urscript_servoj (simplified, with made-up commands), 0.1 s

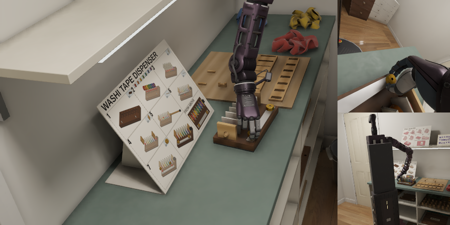R joints 4 65 -68 73 -18 25 42, 237 -343 47, 4 -2 -100, 45 90 0, 24, tips 12 21 104, 20 58 105, 5 58 105, -8 35 47, -18 35 43. Torso joints 928. Base. Camera 847 486 785, -33 -78 -53, -87 47 -14
servoj([0.0716, 1.1368, -1.1925, 1.2802, -0.3096, 0.4359, 0.7252])
rq_move(180)
set_thumb([0.012, 0.021, 0.104])
set_index([0.020, 0.058, 0.105])
set_middle([0.005, 0.058, 0.105])
set_ring([-0.008, 0.035, 0.047])
set_little([-0.018, 0.035, 0.043])
set_torso([0.928])
set_base([0.000, 0.000, 0.0000])

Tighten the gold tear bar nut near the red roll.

servoj([0.2387, 1.1077, -1.3336, 1.1895, -0.5345, 0.6259, 0.7133])
rq_move(162)
set_thumb([0.012, 0.019, 0.104])
set_index([0.021, 0.061, 0.105])
set_middle([0.005, 0.061, 0.105])
set_ring([-0.009, 0.035, 0.047])
set_base([0.000, 0.000, 0.0002])
